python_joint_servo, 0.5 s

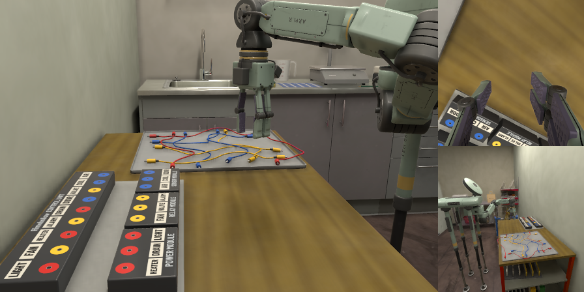R joints -70 114 69 116 61 98 94, 614 40 162, 1 2 -100, -56 83 1, 55. Torso joints 610. Base. Camera 768 894 357, -9 -96 -27, -100 9 0
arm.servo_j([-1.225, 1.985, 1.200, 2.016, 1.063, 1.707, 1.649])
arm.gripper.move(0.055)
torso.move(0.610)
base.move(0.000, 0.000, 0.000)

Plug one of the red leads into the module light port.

arm.servo_j([-0.779, 1.966, 1.387, 1.717, 1.197, 1.708, 1.074])
arm.gripper.move(0.022)
torso.move(0.611)
